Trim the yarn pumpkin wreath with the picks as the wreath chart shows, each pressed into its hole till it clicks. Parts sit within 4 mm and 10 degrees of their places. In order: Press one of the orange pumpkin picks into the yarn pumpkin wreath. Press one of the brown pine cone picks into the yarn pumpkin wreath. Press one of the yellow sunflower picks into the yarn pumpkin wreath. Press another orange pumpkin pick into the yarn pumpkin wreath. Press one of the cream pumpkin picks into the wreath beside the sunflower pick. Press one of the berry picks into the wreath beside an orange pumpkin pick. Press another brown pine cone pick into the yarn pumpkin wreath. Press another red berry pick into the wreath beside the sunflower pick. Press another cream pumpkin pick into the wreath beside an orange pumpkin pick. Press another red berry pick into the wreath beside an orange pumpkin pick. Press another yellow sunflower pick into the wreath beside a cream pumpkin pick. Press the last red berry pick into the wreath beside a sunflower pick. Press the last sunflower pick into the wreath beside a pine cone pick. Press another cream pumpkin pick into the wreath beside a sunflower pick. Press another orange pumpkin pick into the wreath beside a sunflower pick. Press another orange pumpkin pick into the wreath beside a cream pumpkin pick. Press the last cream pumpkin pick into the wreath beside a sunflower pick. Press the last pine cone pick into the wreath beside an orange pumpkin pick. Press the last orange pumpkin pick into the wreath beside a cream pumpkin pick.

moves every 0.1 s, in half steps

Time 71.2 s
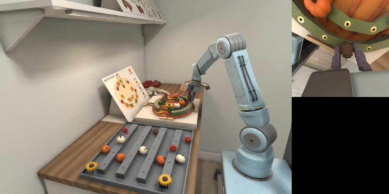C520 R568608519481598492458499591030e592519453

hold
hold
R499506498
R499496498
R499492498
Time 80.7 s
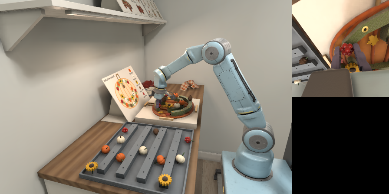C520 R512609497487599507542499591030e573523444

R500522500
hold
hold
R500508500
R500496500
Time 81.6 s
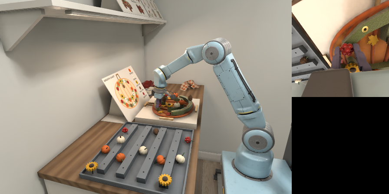C520 R512608497487599506542500591030e573523444

R500498500500500500514
hold
hold
hold
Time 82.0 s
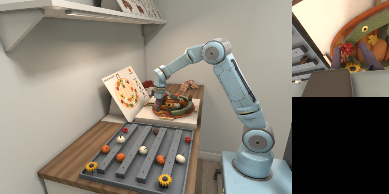C520 R512608497487599506542500591044e573523444

R500496500
R501474497
R497452488
R479450461501494502500
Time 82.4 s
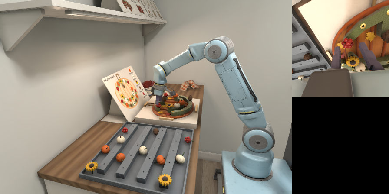C520 R512602496487599506542500591044e575522442

R460456435501490502500
R444468412501488502500
R435478398501488502500
R433488395501488502500
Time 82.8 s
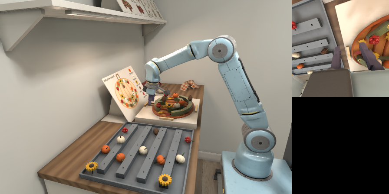C520 R498594475485599506533500594044e575520435

R433494395501488502500
R431498391499490503500e472508460
R432502393499490503500
R433506395501488502500
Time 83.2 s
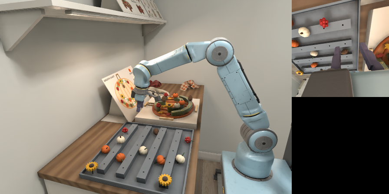C520 R484594451483598505525500597044e569522426

R433512395501488502500
R434516396500490504500
R439522403500490504500
R448528416501490502500
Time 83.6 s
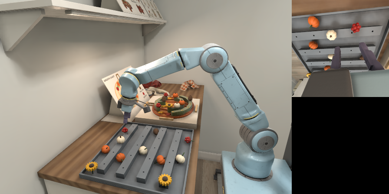C520 R470598429480598504517500598044e560526419

R458532432501490502500
R470538452499492503500
R482538471499494503500
R492526488
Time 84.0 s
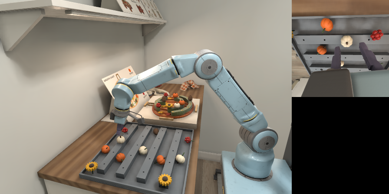C520 R464606419479598503512500599044e553531415

hold
hold
hold
R500522500
R500542500
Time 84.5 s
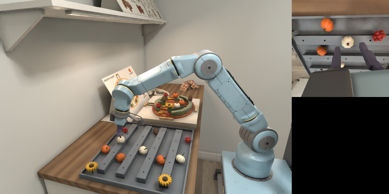C520 R464608419479598503512500599044e552532415

R500548500
R502540499
R501526502
R501516502
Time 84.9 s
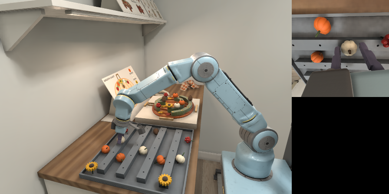C520 R464617419479598502512500599044e550534415

R501506502
hold
hold
R500500500500500500460
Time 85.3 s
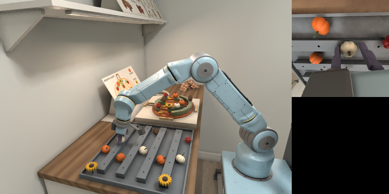C520 R465618419479598502512500599044e550534415

R500500500500500500460
R500500500500500500460
R500500500500500500465
hold
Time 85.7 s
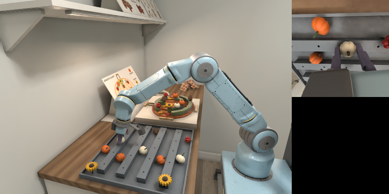C520 R465618419479598503512500599035e550534415

hold
hold
hold
hold
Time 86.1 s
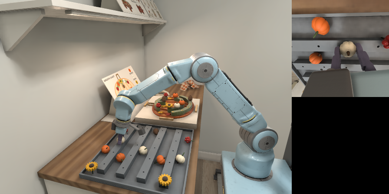C520 R465618419479598503512500599034e550534415

hold
hold
hold
R499500498
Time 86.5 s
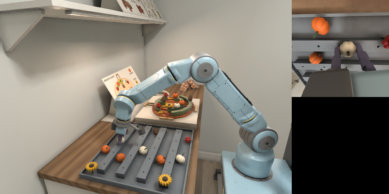C520 R465618419479598503512500599034e550534415

hold
hold
hold
R499474498
R502446504500502500500
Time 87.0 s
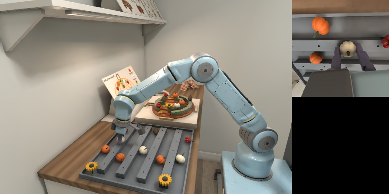C520 R465617419479598503512500599034e550534415

R518430523500506500500
R536432547500510500500
R555442571500514500500
R570454588499514498500
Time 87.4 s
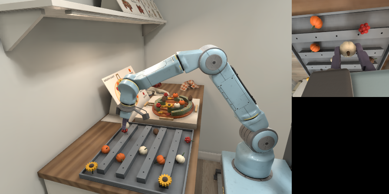C520 R472601429479598504519500598034e560526418

R578468596499514498500
R579476597500514500500
R579480597502514499500
R580484601502514499500
